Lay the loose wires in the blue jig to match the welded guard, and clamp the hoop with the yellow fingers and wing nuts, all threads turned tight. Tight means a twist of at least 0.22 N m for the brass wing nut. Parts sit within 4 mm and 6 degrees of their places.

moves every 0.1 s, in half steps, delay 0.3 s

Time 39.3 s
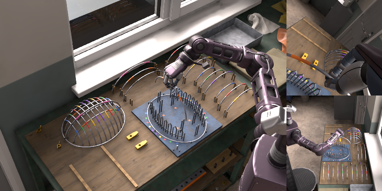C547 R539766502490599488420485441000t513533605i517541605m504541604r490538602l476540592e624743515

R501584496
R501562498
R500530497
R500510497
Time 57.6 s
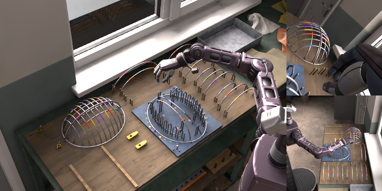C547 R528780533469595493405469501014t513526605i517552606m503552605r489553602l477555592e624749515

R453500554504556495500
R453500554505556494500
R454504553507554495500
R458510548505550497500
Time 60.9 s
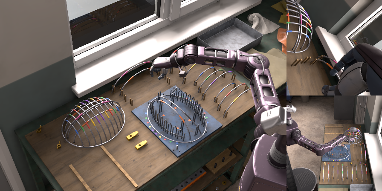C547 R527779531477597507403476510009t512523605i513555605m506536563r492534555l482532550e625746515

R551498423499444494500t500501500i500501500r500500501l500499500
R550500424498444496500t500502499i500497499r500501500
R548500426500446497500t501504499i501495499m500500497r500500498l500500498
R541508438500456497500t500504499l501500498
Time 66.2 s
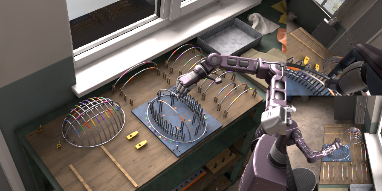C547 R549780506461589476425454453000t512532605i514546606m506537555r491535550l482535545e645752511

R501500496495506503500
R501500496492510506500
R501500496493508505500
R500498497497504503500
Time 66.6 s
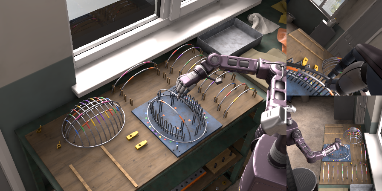C547 R549780506461589476424454453000t512532605i514546606m506537555r491535550l482535545e646752511

hold
hold
R500500497
R500502497499502502500
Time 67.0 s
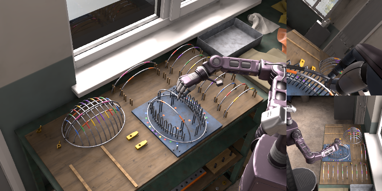C547 R549780505457586474424450459000t512532605i514546606m506537555r491535550l482535545e648752511

R500504497492508506500t503507498i501494498
R500512500491510508500
R501526498493506505500
R500534497
R498536499
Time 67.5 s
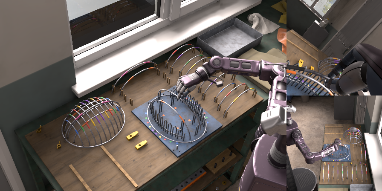C547 R549780505454584473424447463000t512532605i514546606m506537555r491535550l482535545e649752510

R498530499
R500522497
R500512497t500507498
hold
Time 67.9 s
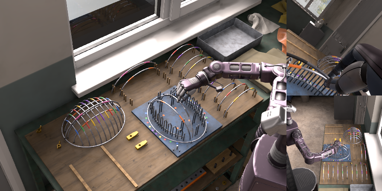C547 R549787506452583472424445465000t514532605i514546606m506537555r491535550l482535545e649753510

R498502499
hold
hold
hold
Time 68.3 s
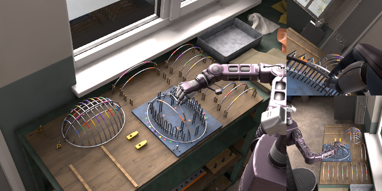C547 R549789505452583472424445465000t514533605i514546606m506537555r491535550l482535545e648753510

Rt499503499i500497499
Rt500499500i500499500
Rt500498500i500502500
Rt500496500i499504500
Rt500494500i499506500m500500502r500500501l500500501
Rt499495500i499505500m500501503r500500502
Rt499497500m500501503r500500503l501498503
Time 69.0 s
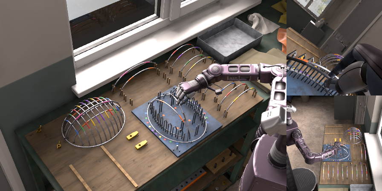C547 R549789505452583472424445465000t514531605i513547606m506537555r491535550l482535545e648753510

Rm500500502l501498503
Rm499500502
Rr500500502
Ri500499500m500500502l500500502
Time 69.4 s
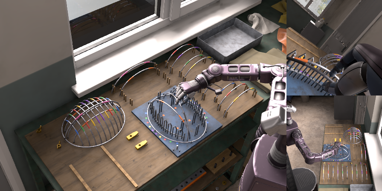C547 R549789506452583472424445465007t513526605i513553606m506538558r491535552l482533547e648753510

hold
Rr500500501
R500498497m500499501r500499501
R500486497
R501468498
R500454500m500500501
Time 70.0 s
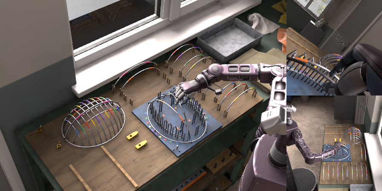C547 R549789505452583472424445465006t513526605i513552606m506537561r491534555l482533550e648753510

R500450497
R497460497
R500478497
hold
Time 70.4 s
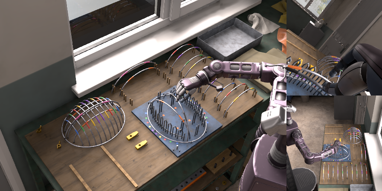C547 R549782506452583472424445465006t513526605i513552606m506537562r491534555l482533550e649752510

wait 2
Rt500499500i500502500
Rt499492501i500511501m499500507r500499504l501500501
Rt499479502i501523502m498511528r500501521l501498511
Rt500470500i501528500m497535540r498523542l499508531
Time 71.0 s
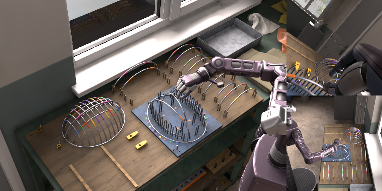C547 R549779506452583472424445465006t513526605i513552606m506537563r491534555l482533550e650752510

Rt501472497i504525497m498546533r498546542l494535539
Ri504515497m500537514r498553523l493552524
Rm501523501r500532505l495543505
Rt500497499r500515498l499522495
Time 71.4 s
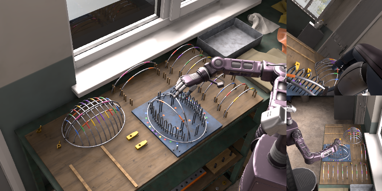C547 R549779506452583472424445465053t512502606i514578607m503557599r490543590l482534574e650752510

Rr500507499l500510495
R498500499501500498500t500507501i500496500m500495500r500497499l501497501
R498500496505500494500t500516501i500488500m500487500r500489500l501490504
R498500493511500486500t500515501m500487500l500489504
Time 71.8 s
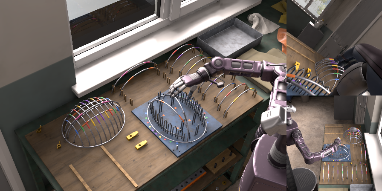C547 R549779506452583472424445465081t513490603i517587605m503588605r489587603l476584588e650752510

R496498492518500476500t500512500i501493499m500488500r500489500l500487501
R496500492523502469500t500512500i501491499m500488500r500489500l499490500
R498500493521502471500t500513500i500488500m500488500r500489500
R498500496518502478500t500512500i500488500m500488500r500488500l500492499
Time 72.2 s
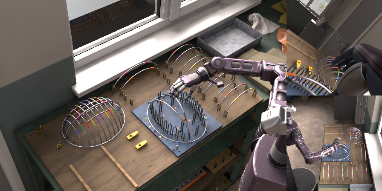C547 R549780505458588477421452463059t513504605i517575605m504576605r489578602l477572593e648752511

R498498496510502488500t500510500i500488500m500488500r500488500l500491500
Rt500509500i500488500m500489500r500488500l500496500
Rt500503499i500497500m500499500r500493500l500498500
Rt500502500i500497500m500497500r500496500l500498500
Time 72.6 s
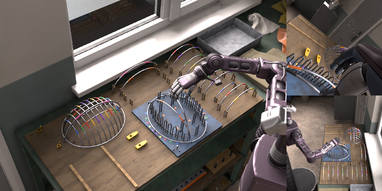C547 R549780505474596489414472459031t513518605i518562605m504561605r489563603l477560592e645751512

Rt500502500i500498500m500499500
Rt500505499i500496499m500497499
R500504497t500501500i500499500m500499500
R500522497t500504499i500498500m500498500
